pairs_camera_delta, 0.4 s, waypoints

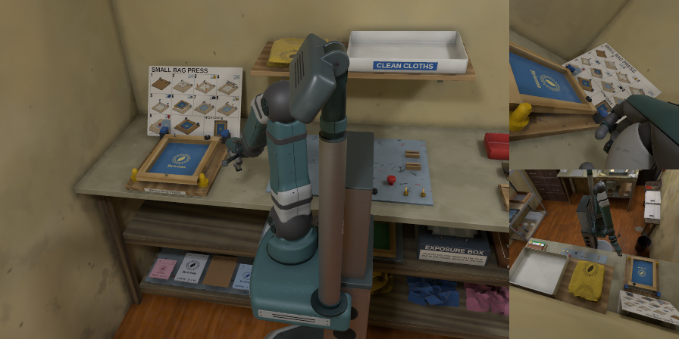R -73 -26 1608, -5 62 79, -37 -74 56, 21, tips 17 22 107, 17 72 108, 6 43 74. Base. Camera 1004, -7 -82 -57

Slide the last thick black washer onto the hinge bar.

position x=+1 y=+0 z=-1 rotation rx=-0.5 ry=+0.0 rz=-0.6 grip=+1 thumb thumb_x=-1 thumb_y=-2 thumb_z=+0 index index_x=+0 index_y=+1 index_z=+0 middle middle_x=+0 middle_y=+0 middle_z=+0 | base forward=-60 left=+0 turn_left=-0.1
